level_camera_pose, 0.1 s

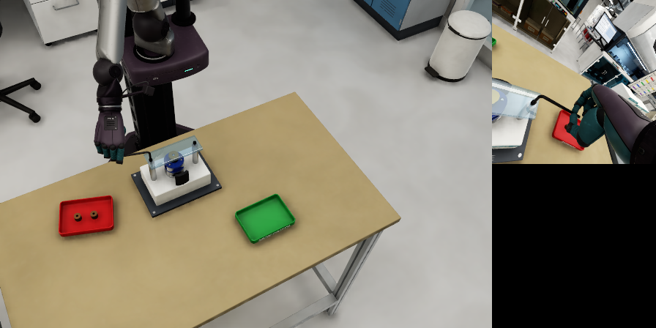R -287 1074 799, -4 98 -17, 15 -16 -98, 0, tips 19 38 106, 19 52 107, 7 45 62, -10 43 56, -22 41 51. Base. Camera 1255, 4 80 60, 100 -5 0
R428769450496598483515484402000t500500500i500500500m500500500r500500500l500500500 B500500500

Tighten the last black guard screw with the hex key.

R428769449497598483518484403000t502511494i503489493l501499501
